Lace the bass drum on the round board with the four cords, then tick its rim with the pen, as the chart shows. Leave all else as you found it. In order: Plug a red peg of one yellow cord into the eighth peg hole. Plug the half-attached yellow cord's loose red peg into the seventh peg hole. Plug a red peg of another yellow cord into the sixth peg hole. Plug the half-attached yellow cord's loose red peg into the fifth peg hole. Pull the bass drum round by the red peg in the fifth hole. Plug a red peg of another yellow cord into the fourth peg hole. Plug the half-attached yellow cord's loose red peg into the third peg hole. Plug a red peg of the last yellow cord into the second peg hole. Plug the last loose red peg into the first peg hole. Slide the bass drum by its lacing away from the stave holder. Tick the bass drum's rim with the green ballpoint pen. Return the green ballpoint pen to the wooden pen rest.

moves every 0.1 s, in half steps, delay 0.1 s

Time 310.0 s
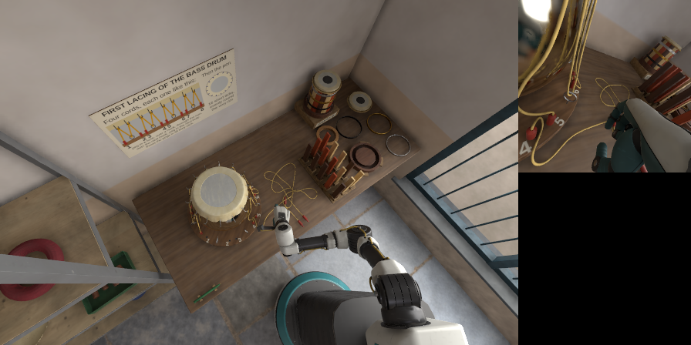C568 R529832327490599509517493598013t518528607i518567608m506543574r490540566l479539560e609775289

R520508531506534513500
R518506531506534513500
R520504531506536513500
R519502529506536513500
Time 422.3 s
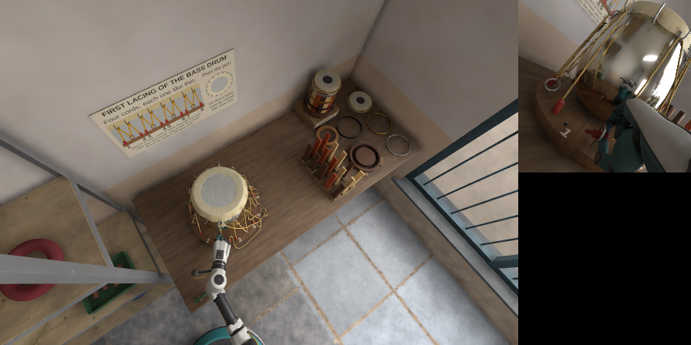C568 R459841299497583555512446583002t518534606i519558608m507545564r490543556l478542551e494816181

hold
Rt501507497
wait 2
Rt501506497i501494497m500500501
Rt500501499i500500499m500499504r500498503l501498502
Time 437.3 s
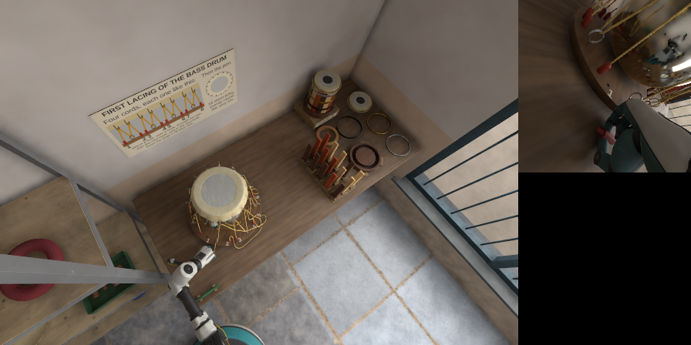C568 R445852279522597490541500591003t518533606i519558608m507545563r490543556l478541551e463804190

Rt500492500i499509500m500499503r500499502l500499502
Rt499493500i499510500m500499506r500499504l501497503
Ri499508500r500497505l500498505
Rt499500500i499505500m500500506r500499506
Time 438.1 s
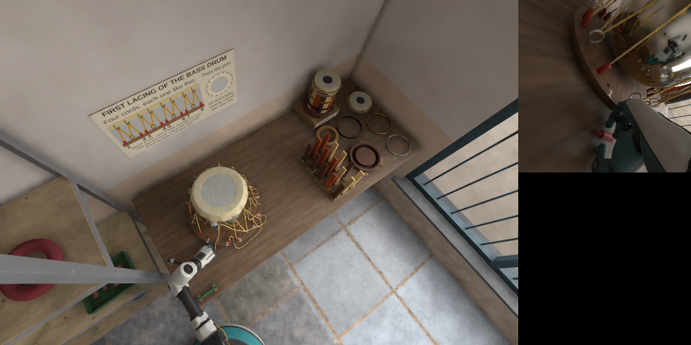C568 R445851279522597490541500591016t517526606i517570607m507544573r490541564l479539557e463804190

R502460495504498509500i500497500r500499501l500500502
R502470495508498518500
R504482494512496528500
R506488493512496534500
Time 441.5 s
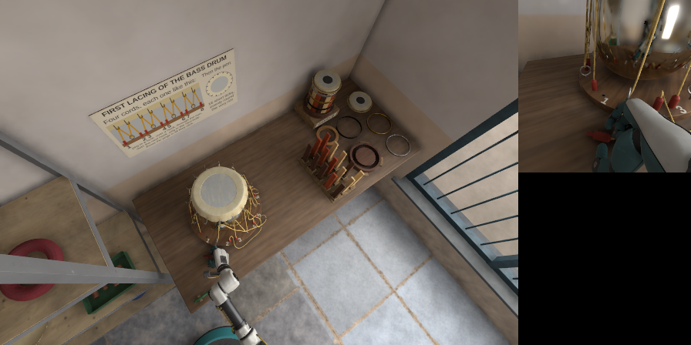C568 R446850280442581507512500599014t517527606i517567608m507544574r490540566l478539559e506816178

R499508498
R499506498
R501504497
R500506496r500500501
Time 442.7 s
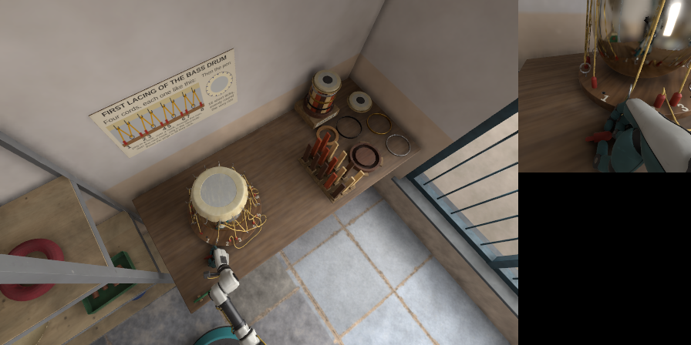C568 R446852280443581507512499599007t518531607i518562608m507544574r490540566l479539559e505816178

Rt500502500i499500500
Rt500500499i500498499
Rt500504497i501494497m500500498r500501498l500500499
Rt501507496i502490496m500500497r500500497l501500497
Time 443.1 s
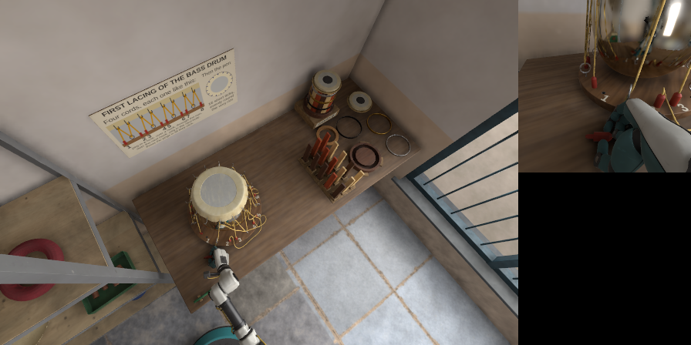C568 R446852280442581507512499599005t517532606i518560608m507544574r490540566l479539559e505816178

Rt501509496i502491495m500500497
Ri502492496m500500497r500500497
Rt500509496i501492496m500500497r500500497l501500497
Ri501491496m500500497
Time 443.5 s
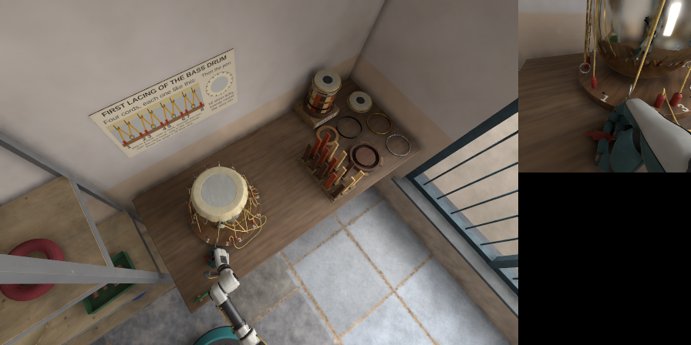C568 R446852280442581507511499599002t518533606i519557607m507544570r490540563l479539557e505816178

Rt500509496m500500497r500500497
Rm500500497r500500497l500500498
hold
Rm500500497r500501497l500501498
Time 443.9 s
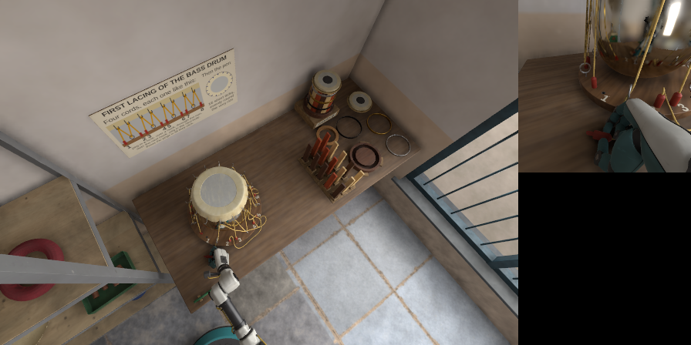C568 R446852280442581507512499599002t518534606i518557607m507544565r491540558l479539553e505816178

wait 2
R498502496m500501499r499501499l500501499
R498496496
R498484496
R499470498i502490495r500502499l500501499
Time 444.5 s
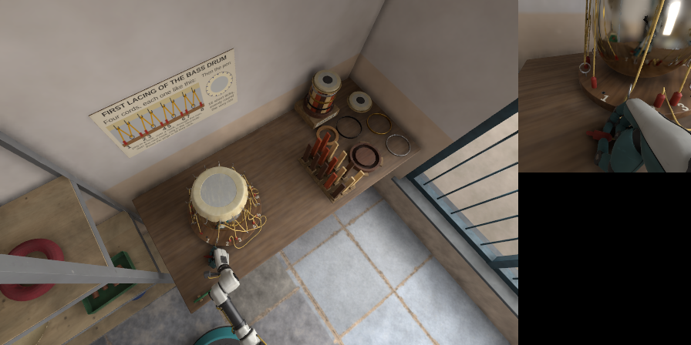C568 R446852280442581507512500599002t518534606i518557608m507545563r490541557l479541551e505816178

R499454498t500507497i501493497m500500499
R501448497t500504498i501495498
R499454498
R499466498m500500501l500500501
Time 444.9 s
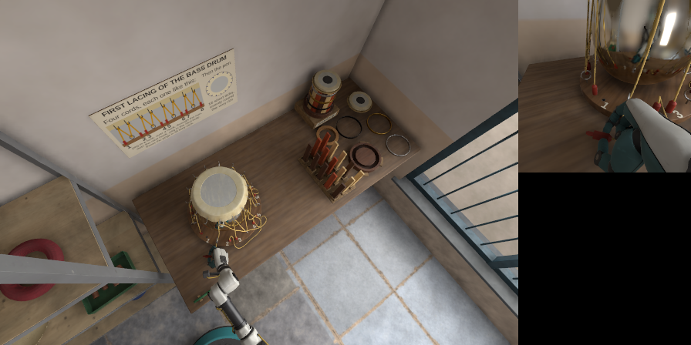C568 R446843280442581507512500599003t518534606i518557608m507545562r490543556l478542551e507815180

R499480498
hold
hold
hold
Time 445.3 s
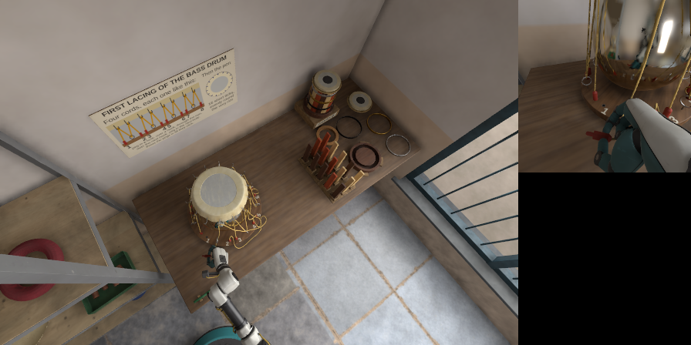C568 R446841280442581507512500599002t518534606i519557608m507545563r490543556l478542551e508815180

R522492495503504497500
R546486491507508491500
R574476485511512484500
R589470483513514479500
R582468482516520478500t500505498
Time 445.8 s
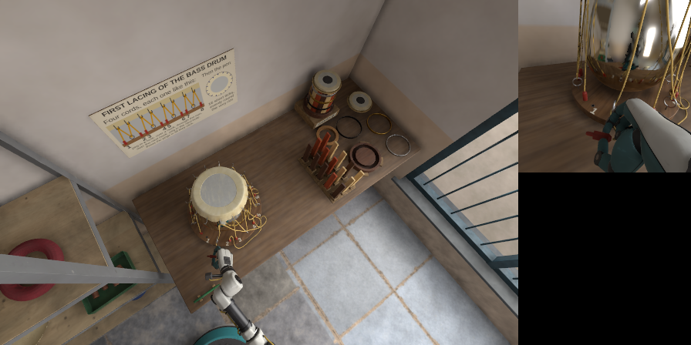C568 R457838278449585515518494598003t518534606i519557608m507545563r490543556l478542551e520813177

R563472484518524477500t500506497i501494497
R532480488519526479500t500507497i501492496
R507486495520528480500t501508496
R495486498520530480500t501509495i502491495m500500499
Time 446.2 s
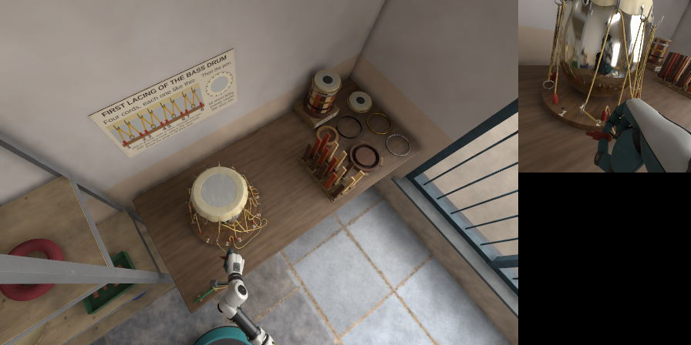C568 R469833277466588532531478592003t518534607i518557608m507545563r490543556l478542551e519815171

R494478501520530480500t501510495i502490494
R488466507514530481500
R476456515507532482500t501509496i502491495l500500499
R452448521502532484500t500510495i502490495
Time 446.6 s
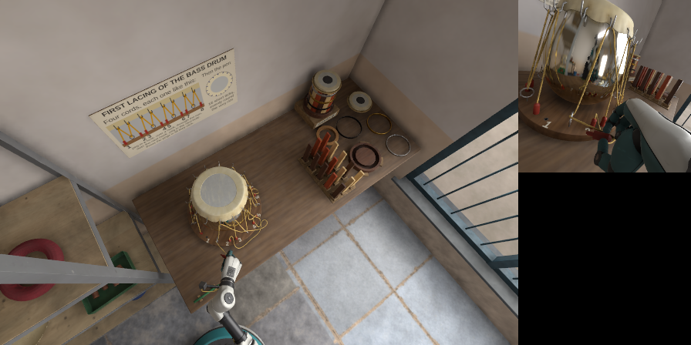C568 R468828278486587548546463581002t518534607i518557608m507545562r490543556l478542551e500819170

R433452520499526487500
R408460514495518493500t500507496i501492496
R398470507492510497500t500505498i501495497
R418460507493504499500m500500501l501500501
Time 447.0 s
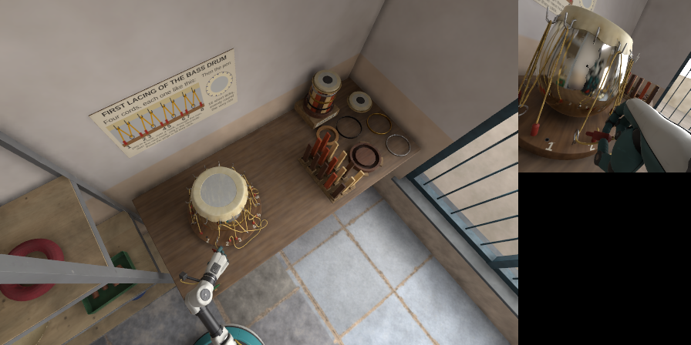C568 R454820282501588547556461573002t518534607i518557608m507545562r490543556l478542550e474815176

R449442513t500506497i501494497
R479424522
R494412527t500505497i501495497
R504404529
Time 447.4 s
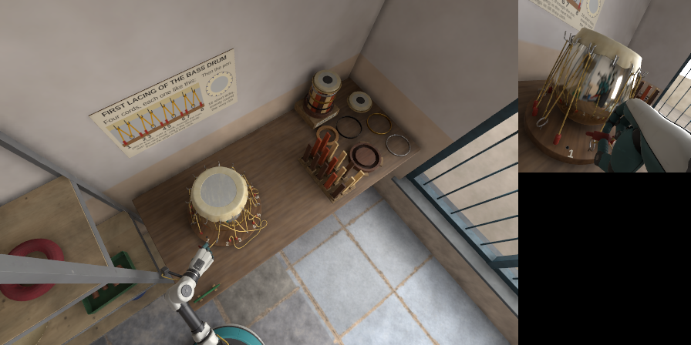C568 R445808286502589545556462573003t518534607i518557608m507545563r490543556l478542551e465808184

R505402526
R505394522
R505388515
R505380511
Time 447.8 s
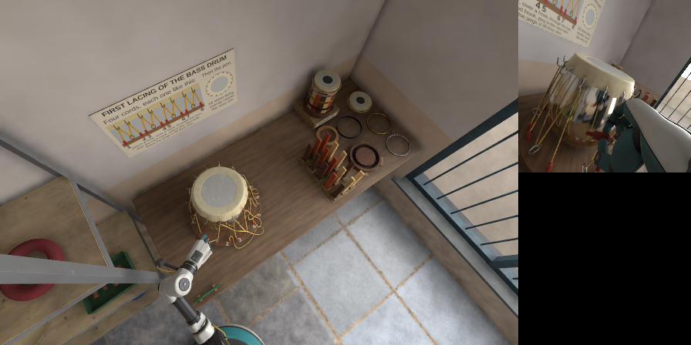C568 R445789291501589545556462573003t518534607i519557608m507545563r490543556l478542551e461800195

R506386513
R510408524
R517438539t500506498i501494497
R522472556t500507497i501493496
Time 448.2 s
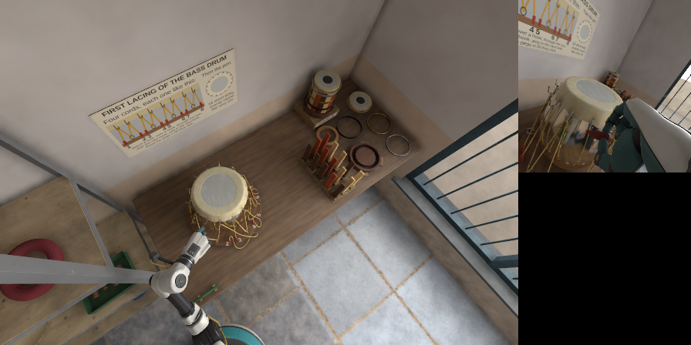C568 R447769296502589545556462573003t518534606i519557608m507545563r490543556l478542551e458789205

R527494567t500505498i501495497
R525506568i501494497
R521502563t500506497i501493497
R507500551t500507497i501492496
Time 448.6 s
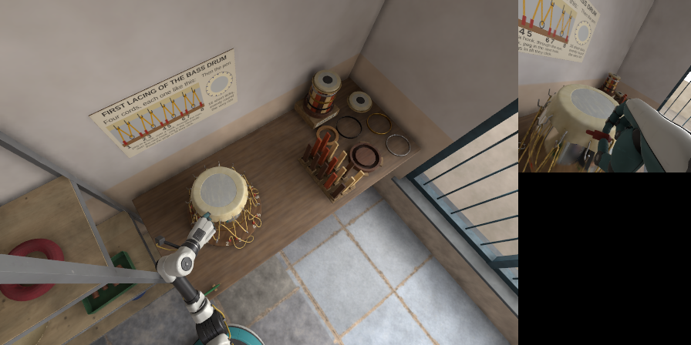C568 R452768310502590544556463574003t518534607i519557608m507545563r490543556l478542551e463782212

R492498543t501508496m500500499
R473498527t501509495i502491494
R459500511t501510495i502490494
R451502487t500507497i501492496
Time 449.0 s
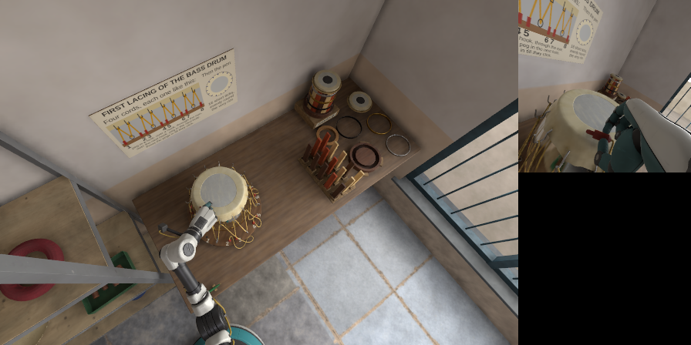C568 R450768318502590545556462573002t518534607i518557608m507545563r490543556l478542551e460776215

R452508464t500505498i501495497
R454516450m500500501
R458524448
R461536449
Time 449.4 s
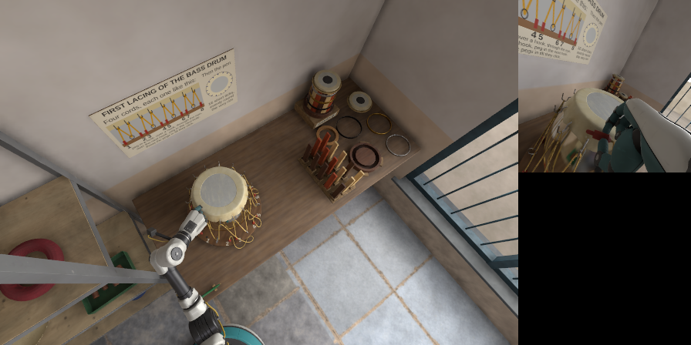C568 R440771311502589545556462573002t518534607i518557609m507545563r490543556l478542551e455781209

R467544453
R480532469
hold
hold
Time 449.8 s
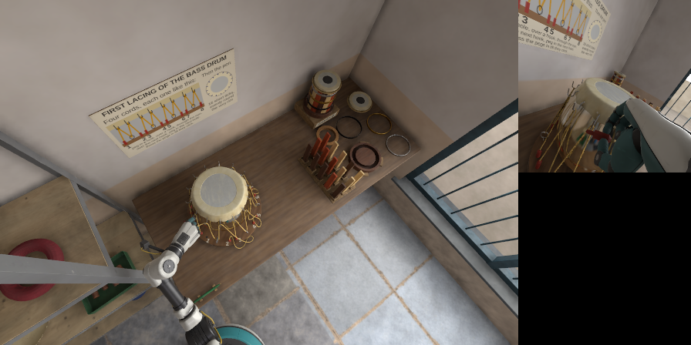C568 R435779304502589545556462573003t518534607i518557609m507545563r490543556l478542551e453786203

R501496497
hold
hold
R497506488498488494500
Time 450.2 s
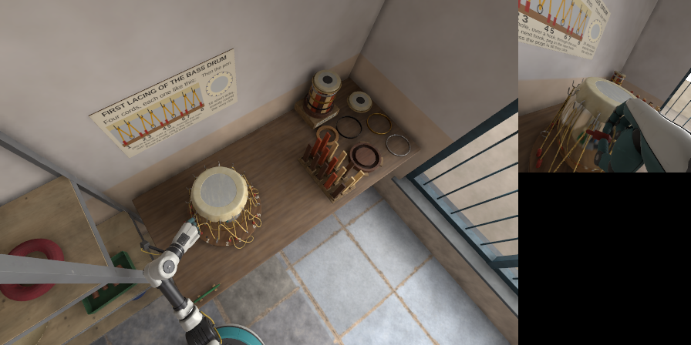C568 R435779304502589545556462573003t518534607i518557609m507545563r490543556l478542551e453786203

R498514479498478490500
R501518478496470486500
R505512481496466486500
R506508484495464485500
